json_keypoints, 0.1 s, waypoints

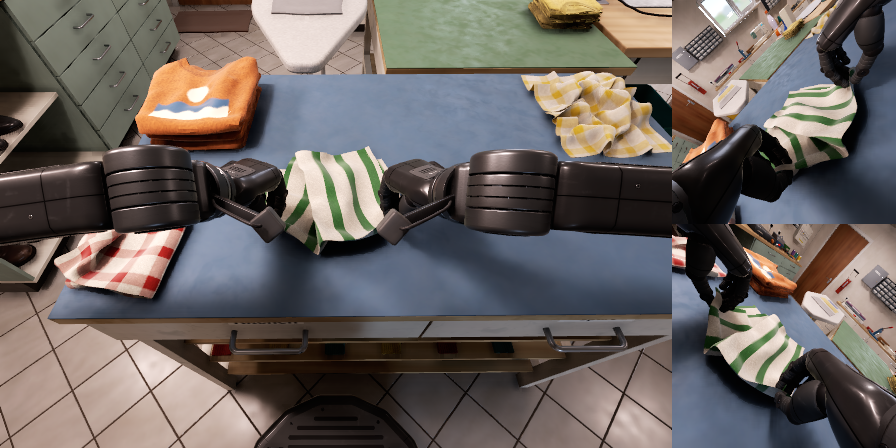R 417 -92 905, 10 4 -99, 92 39 10, 1, tips 16 42 122, 21 58 124, 4 59 124, -12 55 122, -28 57 110. L 418 101 904, 9 -3 -100, -92 39 -10, 1, tips 16 -43 121, 21 -58 124, 4 -59 124, -12 -56 122, -27 -59 109. Base. Head 0 49. Camera 121 0 1305, 58 0 -81, 0 -100 0
{"right": {"points": [405.2, -96.8, 1024.5, 407.4, -96.5, 904.0, 426.6, -88.4, 906.2], "thumb": [16.0, 42.2, 122.0], "index": [21.0, 57.6, 124.4], "middle": [3.7, 58.9, 124.1], "ring": [-12.4, 55.1, 122.0], "little": [-27.9, 57.4, 109.5]}, "left": {"points": [407.6, 105.1, 1023.9, 408.8, 105.3, 903.5, 428.0, 97.1, 905.5], "thumb": [16.1, -42.6, 121.1], "index": [20.8, -57.7, 124.1], "middle": [4.3, -59.4, 123.9], "ring": [-12.5, -56.4, 121.9], "little": [-27.1, -58.6, 109.2]}, "base": [0.0, 0.0, 0.000], "head": [-0.001, 0.848]}

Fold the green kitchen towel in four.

{"right": {"points": [426.0, -118.9, 1073.1, 437.7, -115.7, 953.3, 456.3, -109.3, 957.0], "thumb": [16.1, 48.3, 120.4], "index": [21.0, 52.6, 123.4], "middle": [3.7, 55.6, 123.4], "ring": [-12.4, 53.2, 122.0], "little": [-27.9, 56.0, 109.5]}, "left": {"points": [434.7, 126.4, 1073.6, 439.1, 124.9, 953.2, 457.8, 117.3, 955.7], "thumb": [16.2, -45.5, 120.1], "index": [20.3, -55.4, 123.6], "middle": [4.3, -58.5, 123.9], "ring": [-12.5, -57.0, 121.9], "little": [-27.0, -58.6, 109.3]}, "base": [-0.5, 0.1, 0.000], "head": [-0.001, 0.846]}
